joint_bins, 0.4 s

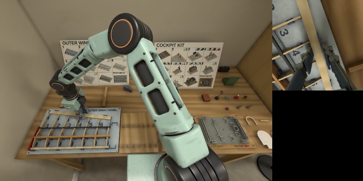R joints -23 55 45 94 -48 51 4, 345 430 883, 0 0 -100, 99 -13 0, 28. Torso joints 405. Base. Head -1 52. Camera -5 134 1535, 62 -1 -78, -1 -100 0

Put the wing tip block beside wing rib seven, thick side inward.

130 123 131 129 132 132 126 70 128 128 128 128 128 128
